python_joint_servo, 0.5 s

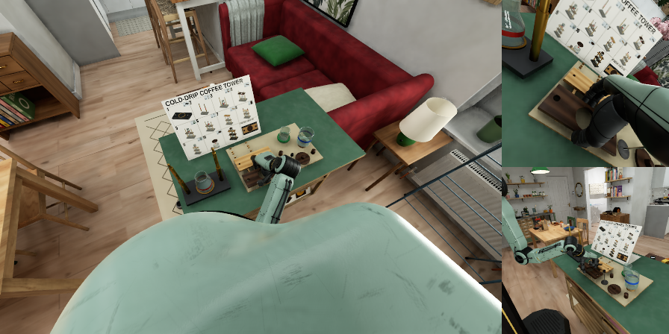R joints 61 3 108 27 -86 -46, 395 -344 36, 0 0 -100, 98 -18 0, 66, tips 20 13 149, 30 99 150, 8 99 150, -13 50 69. Torso joints 719. Camera 84 -41 833, 40 -30 -86, -60 -80 0
arm.servo_j([1.057, 0.049, 1.888, 0.477, -1.495, -0.801])
arm.gripper.move(0.066)
arm.move_thumb(0.020, 0.013, 0.149)
arm.move_index(0.030, 0.099, 0.150)
arm.move_middle(0.008, 0.099, 0.150)
arm.move_ring(-0.013, 0.050, 0.069)
torso.move(0.719)

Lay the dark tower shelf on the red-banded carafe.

arm.servo_j([1.057, 0.070, 1.949, 0.475, -1.568, -0.764])
arm.gripper.move(0.051)
arm.move_thumb(0.021, 0.037, 0.146)
arm.move_index(0.030, 0.086, 0.149)
arm.move_middle(0.007, 0.087, 0.148)
arm.move_ring(-0.013, 0.052, 0.067)
